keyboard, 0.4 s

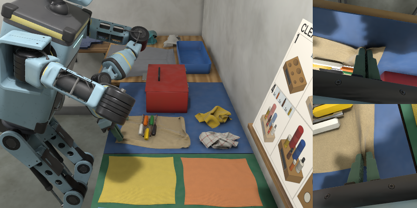R -154 753 1071, 43 90 -3, -7 0 -100, 8. L -144 752 1231, 48 88 -5, 10 1 100, 2. Base. Camera 769, 0 48 87, 100 0 0

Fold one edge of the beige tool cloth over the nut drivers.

R> w1 x1 L> s2 x2
